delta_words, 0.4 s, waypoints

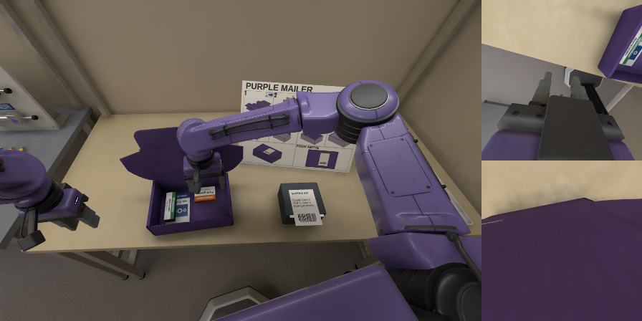R -101 541 328, 0 100 0, 99 0 15, 77. L -392 500 195, 0 100 1, 99 -1 14, 40. Base. Head -16 52. Camera 643, 0 79 62, 100 0 0

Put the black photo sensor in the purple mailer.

R right 112 up 8 near 5 ccw 2 close 16 L right 0 tipaway 0 B500500500 E501500
